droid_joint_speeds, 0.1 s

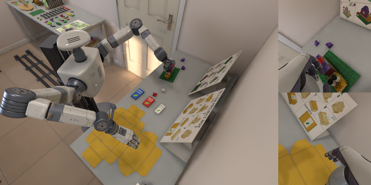R joints 0 137 -13 124 102 -24 38, 463 -377 131, 0 0 -100, 100 0 0, 96, tips 15 -12 123, 21 106 124, 4 106 125, -13 107 122, -28 104 102. L joints 117 37 -118 93 77 -91 112, 610 272 107, -1 -2 -100, -50 -86 2, 13, tips 18 -27 107, 17 -67 108, 7 -43 70, -10 -40 61, -22 -40 55. Torso joints 500. Base. Camera 614 -660 930, -16 61 -78, 97 24 -2

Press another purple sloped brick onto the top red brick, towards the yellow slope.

[0.00, 0.00, 0.00, 0.00, 0.00, 0.00, 0.00, 0.00, 0.000, 0.000, 0.000, 0.000, 0.000, 0.000, 0.000, 0.000, 0.000, 0.000, 0.000, 0.000, 0.000, 0.000, 0.000, 0.01, 0.00, 0.01, -0.01, 0.01, -0.01, -0.02, 0.86, 0.000, 0.000, 0.000, 0.000, 0.000, 0.000, 0.000, 0.000, 0.000, 0.000, -0.005, 0.016, 0.000, 0.000, 0.000, 0.000, 0.000, 0.000, 0.00]
